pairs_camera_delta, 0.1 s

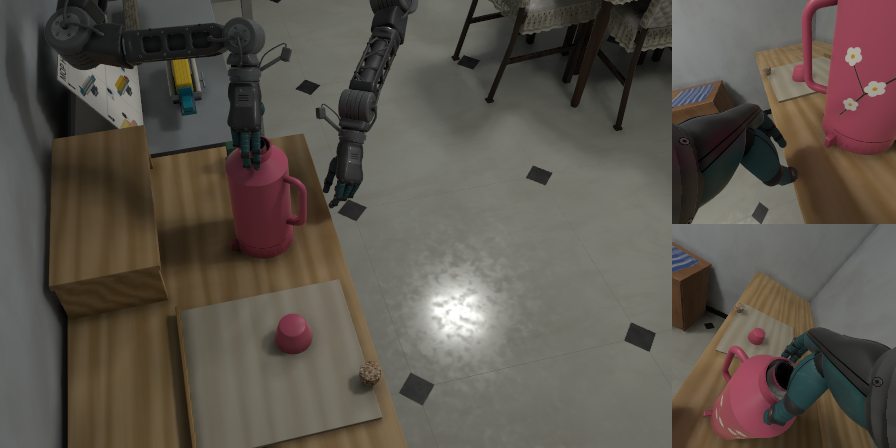R -167 -156 1436, 0 66 75, -3 75 -66, 82, tips 15 -2 124, 24 95 126, 6 95 125, -10 40 65. L -15 -67 1664, -40 68 61, -26 -73 63, 22, tips 15 -21 125, 15 -72 125, 6 -43 74, -10 -40 66. Base. Camera 1263, 0 -66 -75

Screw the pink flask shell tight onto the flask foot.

R: position x=+0 y=+0 z=-1 rotation rx=+0.0 ry=-8.9 rz=-10.2 thumb thumb_x=+0 thumb_y=+0 thumb_z=+0 index index_x=+0 index_y=+1 index_z=+0 middle middle_x=+0 middle_y=+0 middle_z=+0 ring ring_x=+0 ring_y=+0 ring_z=+1 | L: position x=+0 y=+0 z=+0 grip=-1 thumb thumb_x=+0 thumb_y=+0 thumb_z=+0 index index_x=-1 index_y=+0 index_z=+0 middle middle_x=+0 middle_y=+0 middle_z=+0 ring ring_x=+0 ring_y=+0 ring_z=+0 | base forward=+0 left=+0 turn_left=+0.0
